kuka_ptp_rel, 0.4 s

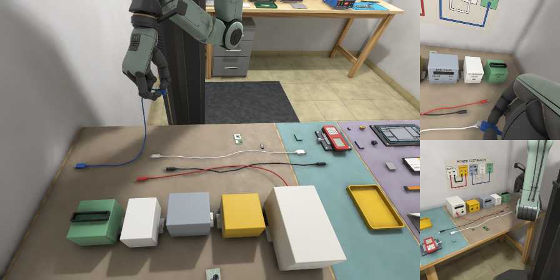R joints 106 -9 137 19 -103 -3, 89 -353 222, 22 17 -96, 2 -98 -17, 0, tips 22 43 128, 25 70 131, 8 54 76, -14 52 67. Torso joints 729. Base. Camera 453 -673 564, -33 56 -76, 84 54 3

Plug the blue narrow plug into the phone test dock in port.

PTP_REL {A1 9.64, A2 6.54, A3 -10.87, A4 1.69, A5 4.55, A6 -0.42}
